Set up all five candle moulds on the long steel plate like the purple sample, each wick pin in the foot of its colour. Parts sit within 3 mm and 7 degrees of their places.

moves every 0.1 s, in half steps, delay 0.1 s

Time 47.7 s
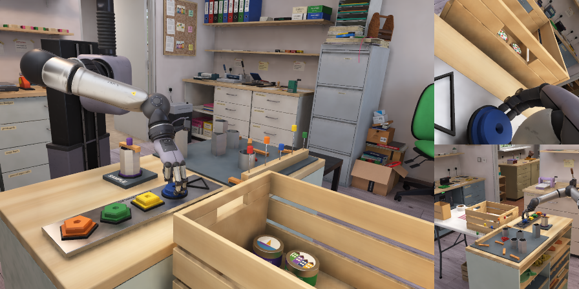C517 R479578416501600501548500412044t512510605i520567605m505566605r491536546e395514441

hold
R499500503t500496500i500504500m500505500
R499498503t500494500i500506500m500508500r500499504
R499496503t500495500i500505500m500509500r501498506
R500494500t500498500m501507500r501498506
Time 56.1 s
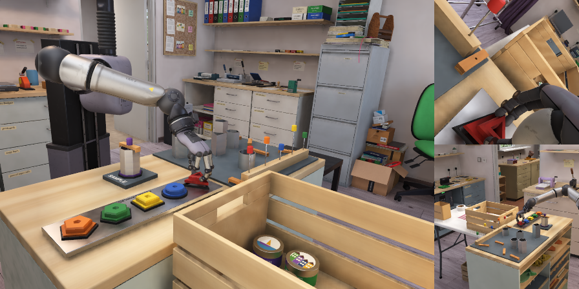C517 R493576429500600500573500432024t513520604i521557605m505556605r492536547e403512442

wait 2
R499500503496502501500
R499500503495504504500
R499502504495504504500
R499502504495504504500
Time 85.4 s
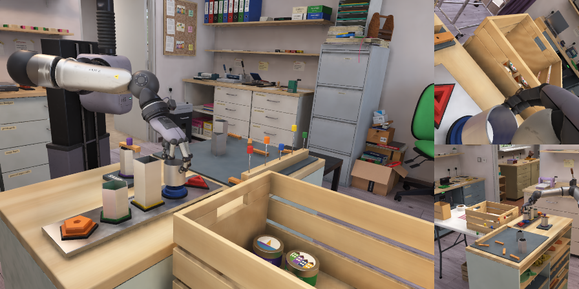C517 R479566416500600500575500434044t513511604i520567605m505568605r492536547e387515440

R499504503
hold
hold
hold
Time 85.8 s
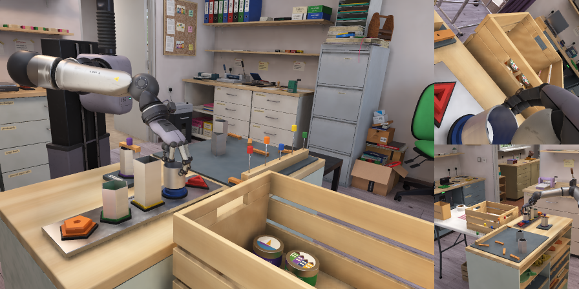C517 R479566416500600500575500433044t513511604i520567605m505568605r492536547e387515440

R501500504
R501502504
hold
R501502504
R501502502
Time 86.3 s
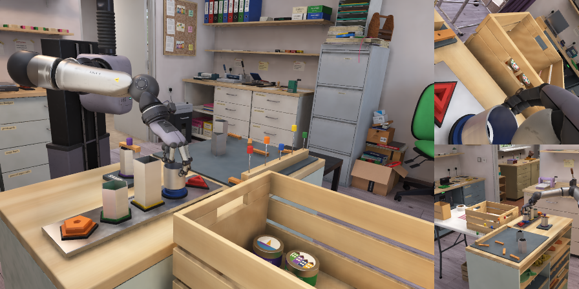C517 R479567416500600500575500433045t513510604i520567605m505568605r492536547e387515440

R501502502
R501504502
R501504502
R501506502
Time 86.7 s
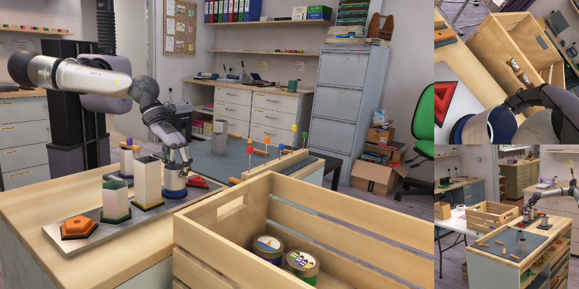C517 R479568416500600500575500434045t513510604i520567605m505568605r492536547e387515440

R501508502
R499508503
R499510503t500516498i499493499m500492499
R499510503t500506500i500498500m500497500
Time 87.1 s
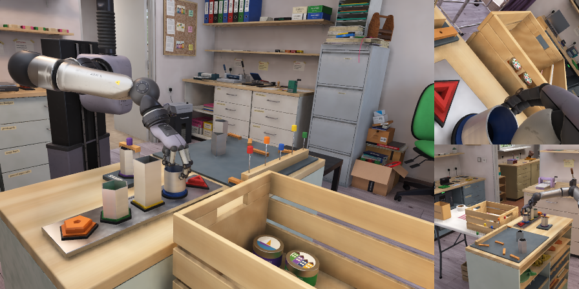C517 R480569416500600500575500434045t513510604i520567605m505568605r492536547e387515440

R501508502t500499500i500501500m500501500
R501506502t500499500i500501500m500501500
Ri500501500
hold
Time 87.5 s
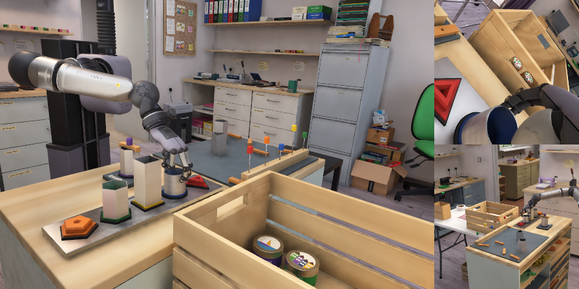C517 R480570416500600500575500434049t513508604i520569605m505569605r492536547e387515440

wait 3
Rm500500499
hold
Rt500501500
hold
Rt500504500i499498500m500499501r500498508
Rt500509500i499496500m500497501r500498507
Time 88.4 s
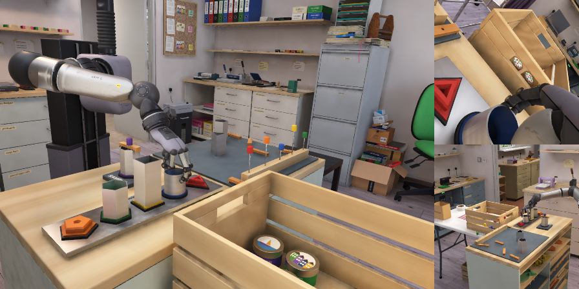C517 R479571416500600500575500434048t513508604i520569605m505570605r492534551e387515440

Rt500513499i499494500m500495500r500500503
Rt500511499r500500498
Rt500505500i500497500m500498500r500500498
R501498502t500499500i500501500m500501500r500499501
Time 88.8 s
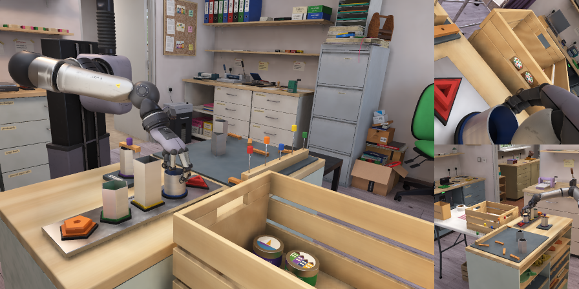C517 R479571416500600500575500434047t513509605i520569606m505569605r492534552e387515440

R501496502t500498500i500502500m500502500
Rt500497500i500503500m500503500
R501488502t500496500i500504500m500504500
R501476502t500496500i500504500m500504500
R503456508i500503500r500500501
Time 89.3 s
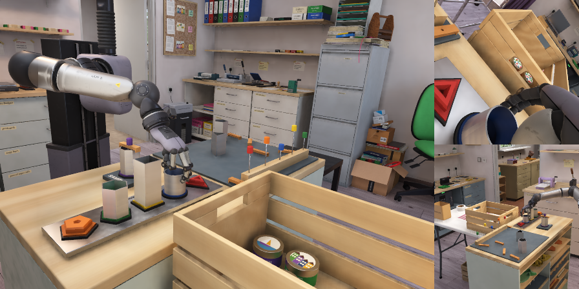C517 R480569416500600500575500434056t513505605i520573606m505574605r492533553e387515440

R503434516500498500500i500502500r500500502
R509428539500494500500
R518440572500488500500e507488502
R528458609500482500500e513486502
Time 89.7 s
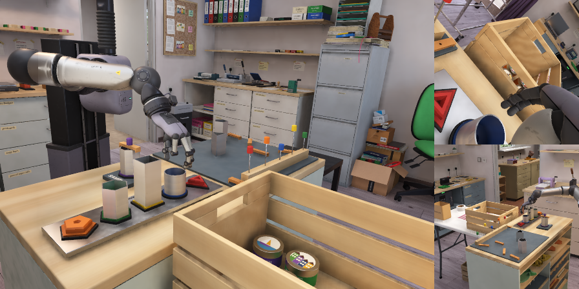C517 R481560420500600500576500435059t513504605i520575606m506575605r492533555e387513441

R535476642501478502500
R540484666501474502500
R542488678500472500500
R544490682500470500500
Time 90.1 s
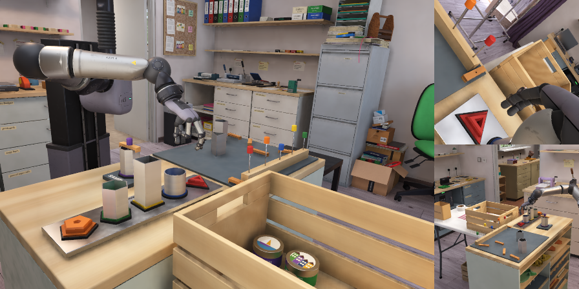C517 R487556444500600500584500446059t513504605i520575606m506575605r492533555e393509442

R544492682502470499500e577452521
R544492682502470499500e587452528
R544492683502470499500e597450537
R544492683500470500500e602450548
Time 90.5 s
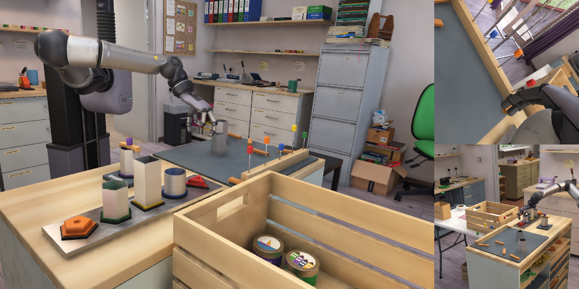C517 R495555475500600500592500462059t513504605i520575606m506575605r492533555e406500446

R542492684500470500500e608452559
R542492684500470500500e609458569
R542490684502470499500e609462580
R544492682502470499500e606470589
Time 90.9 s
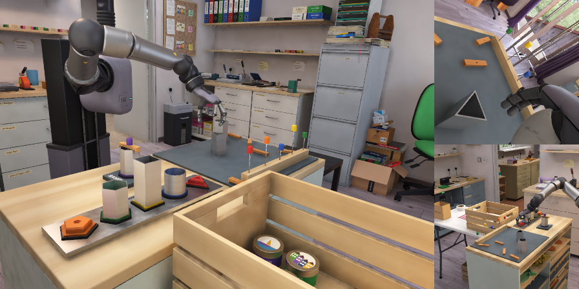C517 R501554504500600500597500477059t513504605i520575606m506575605r492533555e423493456

R544492682502470499500e602478597
R540492670500472500500e592486598
R535492655500474500500e580494594
R527500624500480500500
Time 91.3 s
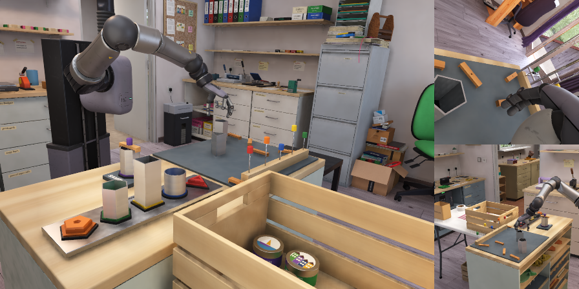C517 R507553527500600499600500490059t513504605i520575606m506575605r492533555e438490471

R518512587502486499500
R511520551502492499500
R504520524
R501514510
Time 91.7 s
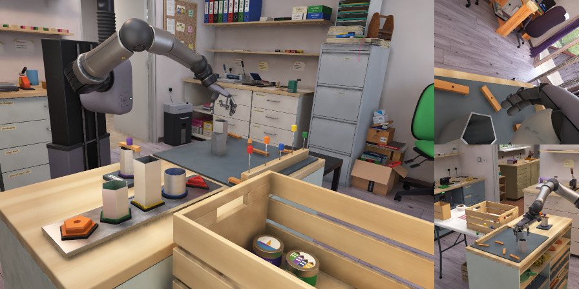C517 R510555538500600500600500497059t513504605i520575606m506575605r492533555e444491479

hold
hold
hold
hold
R498510501
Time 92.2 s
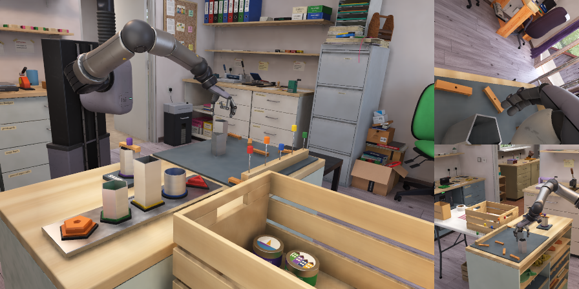C517 R510556539500600500600500497059t513504605i520575606m506575605r492533555e444491479

R498522501
R498536501
R498542501
R498536501
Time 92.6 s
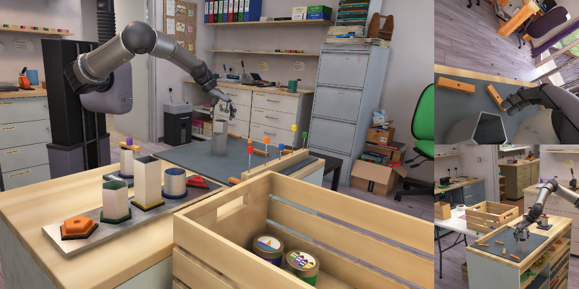C517 R510561538500600500600500497059t513504605i520575606m506575605r492533555e445493479

R498524501t500504500i500497500m500496500
R500516500t500505500i500496500m500495500
Ri500496500m500495500
R501504502t499504500i500496500m500495500
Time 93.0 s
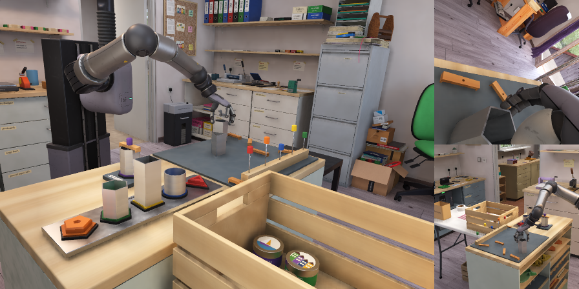C517 R510564538500600500600500497050t513508605i520571606m505570605r492533555e446494480

Rt499504500i500496500m500495500
R499500503t500504500i500495500m500495500
Rt500499500i500495500m500499500
Rt500499500i500500499
Rt500508499i500498499m500496499
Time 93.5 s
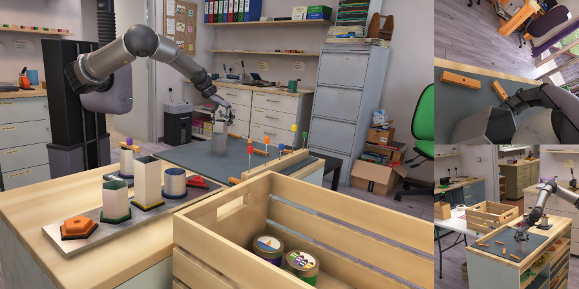C517 R510564538500600500600500497046t512508605i520567606m505567606r492533555e446494480

R498496501t501517498i499495499m500493498r500500498
R498486501t502522496i499491499m500490497
R500468500r500500497e492492494
R499436498t501521496i499489499m500488497e482480491
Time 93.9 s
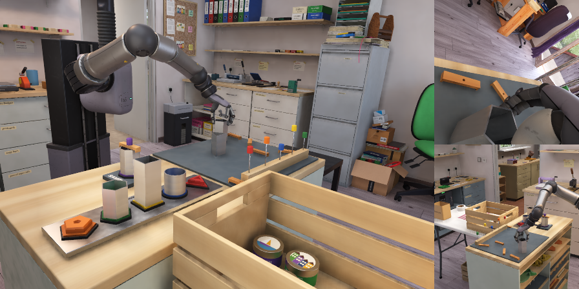C517 R509562538500600500600500497042t513512604i520567605m505566605r492533552e446493479

R496404489500502500500r500500498e472468484
R491376461500504500500r500500498e451458468
R483366430500508500500e435458450
R473384389500512500500r500500498e417470429
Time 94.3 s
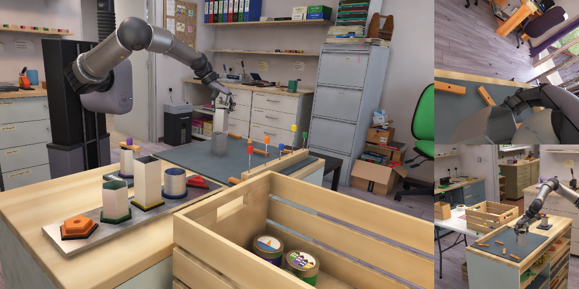C517 R508544531500600500600500494042t513511604i521566605m505566605r492533550e440488475

R465414358500516500500e408488413
R461446334500518500500e401508404
R460466324498520501500r500501498e397522406
R459478320498520501500e395534413
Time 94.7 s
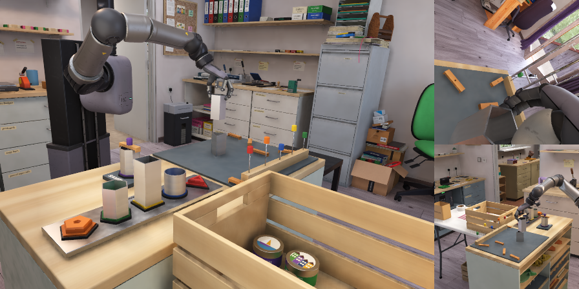C517 R503535506500600500599500484042t513511604i521566605m505566605r492534548e425488461

R457482320498522501500e396542423
R453484320500522500500
R451484320500522500500r500501500
R445484322500522500500
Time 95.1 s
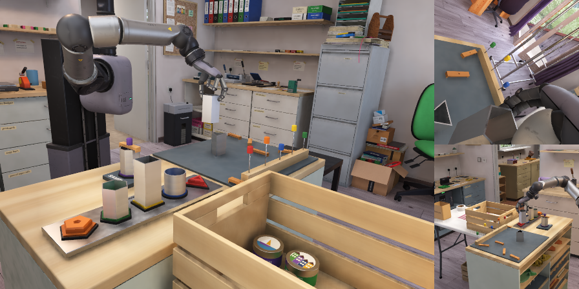C517 R497532480501600500597500474042t513511604i521566605m505566605r492535547e408494449

R441484324499520503500
R434484328498520501500r500501499e413558468
R430484329498520501500e420560474
R423484332498522501500
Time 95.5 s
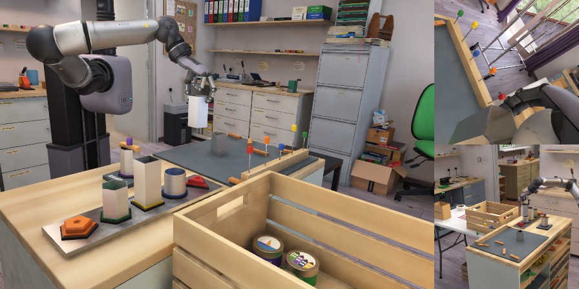C517 R488530452500600500593500464042t513511604i521566605m505566605r492536547e394503443

R418484331498522501500
R411484336499522503500
R408484339500522500500
R403484343500522500500
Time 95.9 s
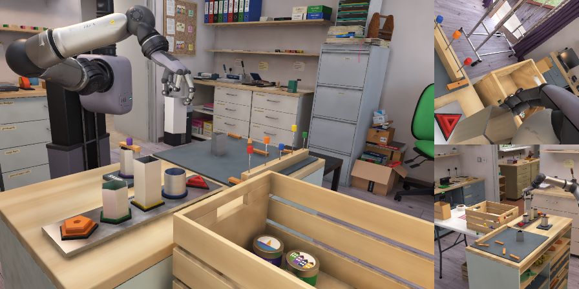C517 R473528422500600500588500452042t513511604i521566605m505566605r492536547e384511441

R399484344500520500500
R396484345498520501500
R394486348498520501500
R394492348499522503500
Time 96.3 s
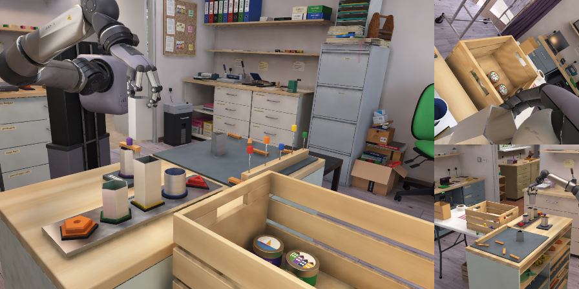C517 R459526401501600501583500444042t512511604i521566605m505566605r492536547e379515441

R396506351499522503500
R407542367498518501500
R423582389498516501500
R445620423
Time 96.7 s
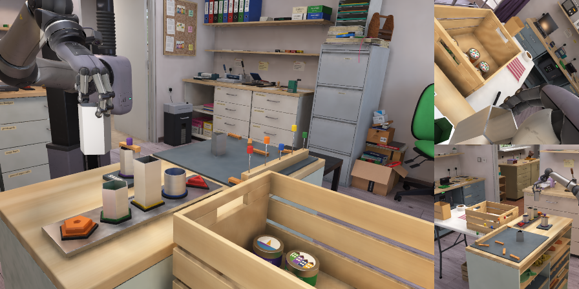C517 R444531378500600501576500436042t512511604i521566605m505566605r492536547e378516441

R466636454
R483626480498504501500
R494602496
R498570501
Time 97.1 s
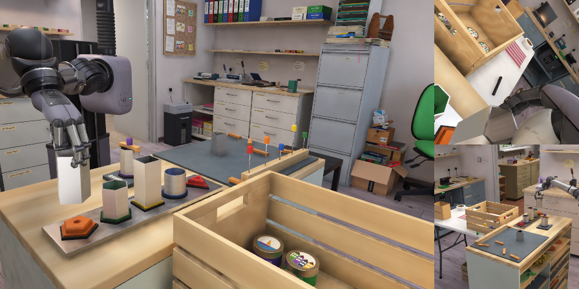C517 R440552372500600500574500433042t512511604i521566605m505566605r492536547e374524442

R501544502
R501526502
R501514502
R501508504
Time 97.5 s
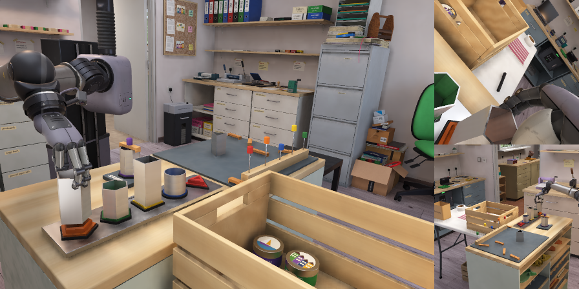C517 R440557372500600500574500433042t512511604i521566605m505566605r492536547e373526442

hold
hold
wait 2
R499500503501500497500
R499502503503502497500
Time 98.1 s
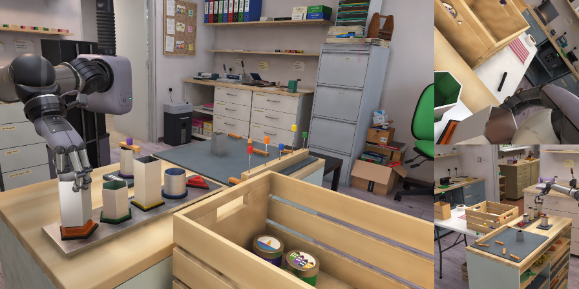C517 R440558372500600500574500433042t512511604i521566605m505566605r492536547e373526442

hold
hold
R501502502501502497500
R501502502
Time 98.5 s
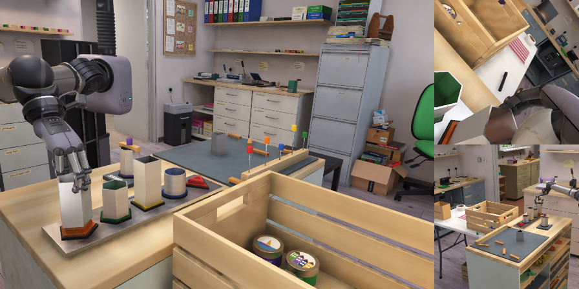C517 R440558372501600502574500432042t512511604i521566605m505566605r492536547e373526442

R501504502
R501504504500500500500
R501506504
R499508504
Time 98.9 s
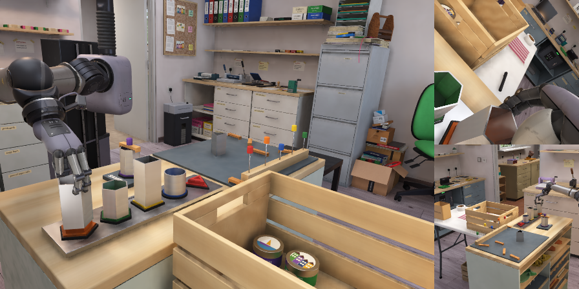C517 R440559372502600502573500432042t512511604i521566605m505566605r492536547e373526442

R499508503
R499508503t502516498i498492499m500492499
R501508502t501505500i499497500m500497500
R501508502t500499500i500501500m500501500
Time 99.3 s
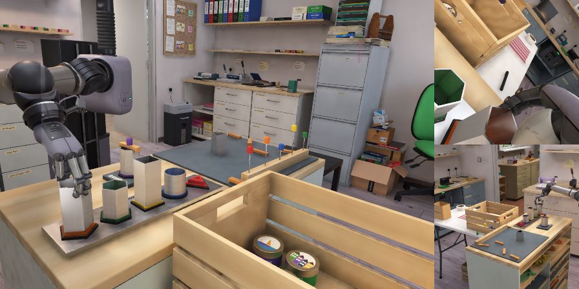C517 R440561372502600502573500432043t513511604i520566605m505566605r492536547e372527442

Rt500499500i500502500m500502500
hold
hold
hold
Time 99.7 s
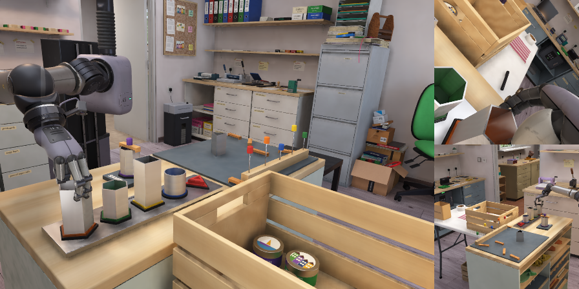C517 R440562372502600502573500432047t513509604i520569605m505568605r492536547e372527442

Ri500499500
Rt499501500
Rt499496500i501504500m500504500r500500501
Rt499494500i500507500m500506500r500499504
R501496502t500495500i500506500r500499505
Rt500498500i499502500r500499504
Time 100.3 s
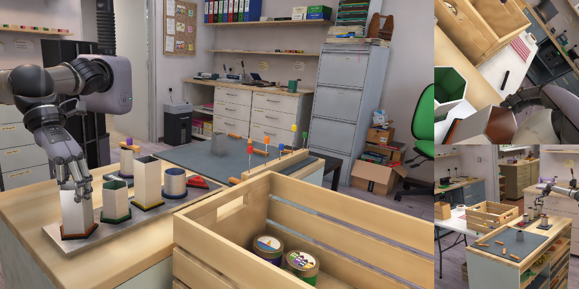C517 R440562372502600502573500432057t512504605i521574605m505573605r492535550e372527442

R501492504t501500500r500499504
R501480504r500499504
R501466504t500501500
R503438509500498500500
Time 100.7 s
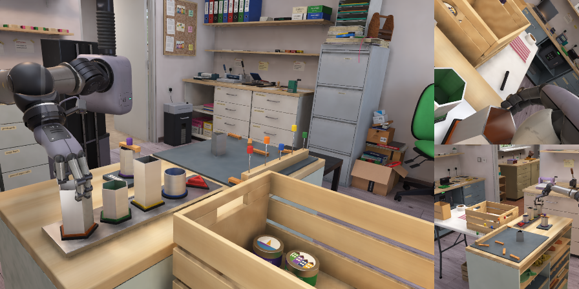C517 R440559372502600502573500432057t513504605i520574605m505574605r492534555e373527442

R509416520500496500500t500503500i500497500m500498500
R524414547500488500500t500505500m500497500
R543428578498482501500t500502500m500498500
R561460614498472501500t500506500i500497500m500496500
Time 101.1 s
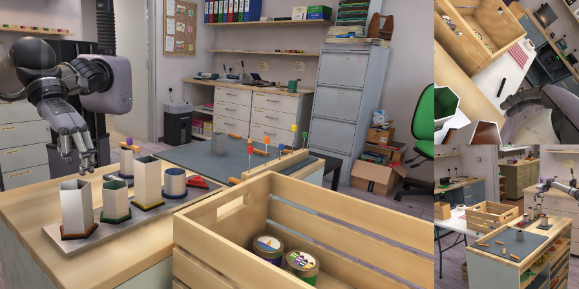C517 R443548378502600502577500436051t513508605i520572605m505572605r492534555e373525442

R577486641498466501500t500499500i500499500m500500499
R584502657500462500500i500501500m500501500
R587510667500460500500i500501500
R589514671500458500500t500499500
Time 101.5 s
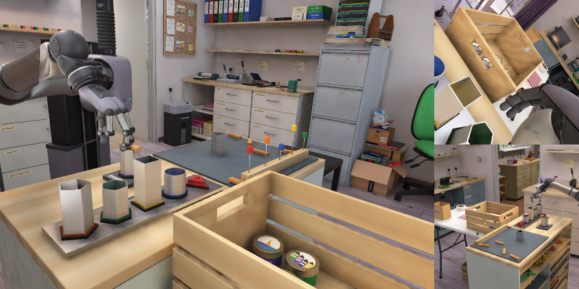C517 R455546400501600501587499451051t513508605i520571605m505572605r492534555e371527442

R591516672500458500500
R591516672500458500500
R591516672502458499500
R591516672502458499500
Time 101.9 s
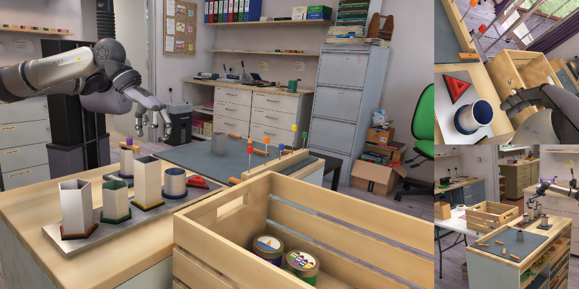C517 R469548427501600500596499472052t513507605i520571605m505572605r492534555e374524442

R591516672503458501500
R591516672500458500500e583432496
R591518672501458502500e597430501
R592518674500458500500e611432509
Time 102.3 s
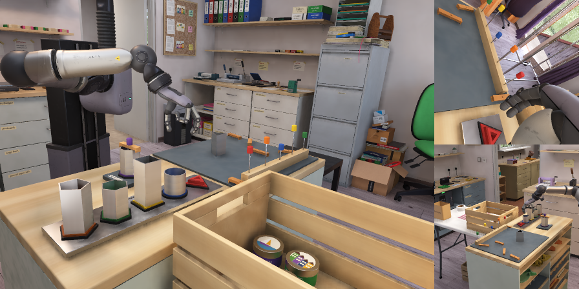C517 R483551453500600500600500494052t513507605i520571605m505572605r492534555e386513441

R592518674502458499500e623434520
R591516672502458499500e631440532
R590516668502460499500e634450542
R583514654500462500500e628462548
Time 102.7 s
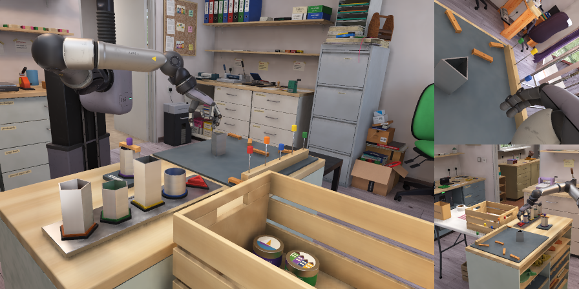C517 R499554482500600500598500519052t513507605i520571605m505572605r492534555e406503445

R571514637500468500500e613476549
R553520602502476499500
R534526569502484499500
R518526536
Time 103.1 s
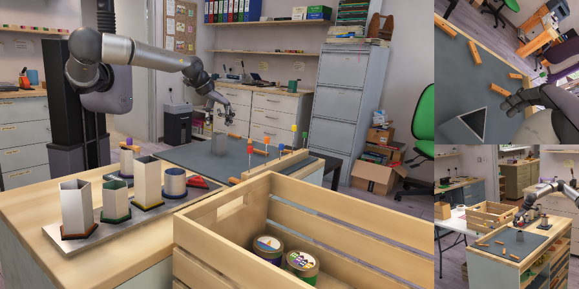C517 R506556497499600500595501531052t513507605i520571605m505572605r492534555e421500452

R508520518
R503512508
hold
hold
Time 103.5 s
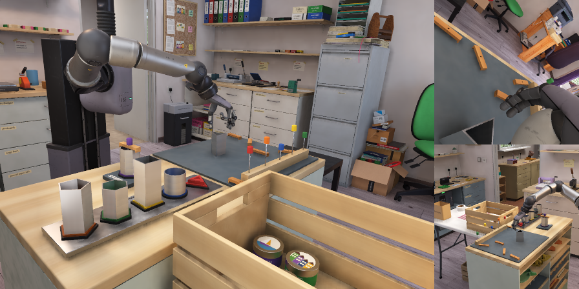C517 R507559499500600500595500533052t513507605i520571605m505572605r492534555e423501453

hold
R499510503
R499520503
R499534503
R499542503
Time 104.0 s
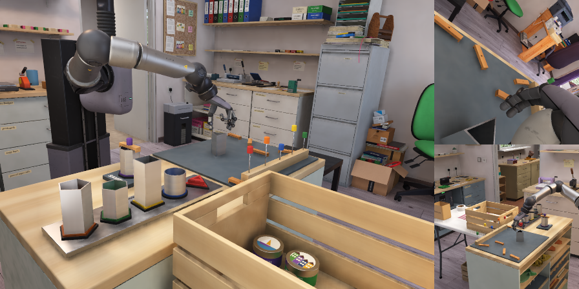C517 R507561499500600500595500533052t513507605i520571605m505572605r492534555e424501452

R499536503
R499526503t500504500i500496500m500496500
R499514503t500505500i500495500m500495500
R499508503i500495500m500495500
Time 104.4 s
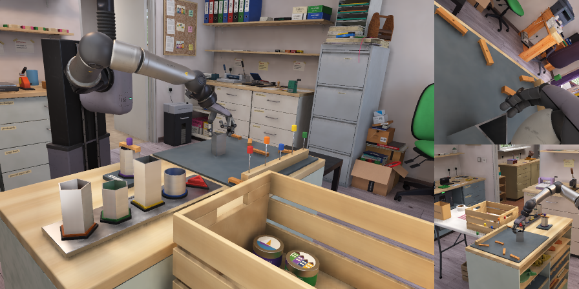C517 R507566499500600500595500533048t513509605i520569605m505570605r492534555e425503453

R499504503t500504500i500495500m500495500
Rt500504500i500495500m500495500
Rt500504500i500495500m500495500
Rt500504500i500495500m500495500
